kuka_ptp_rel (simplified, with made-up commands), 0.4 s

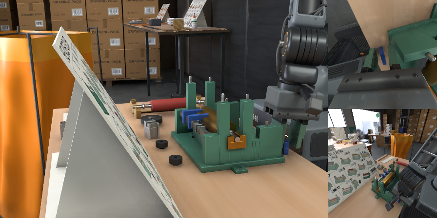R joints -55 14 135 -15 28 -20, 266 255 31, 14 -2 -99, 99 -4 14, 28. Torso joints 428. Base. Camera 675 927 297, -22 -94 -25, -97 23 -3

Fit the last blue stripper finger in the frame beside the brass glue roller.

PTP_REL {A1 -0.02, A2 0.11, A3 -0.05, A4 -0.03, A5 -0.04, A6 0.08}
GRIP(0.0)
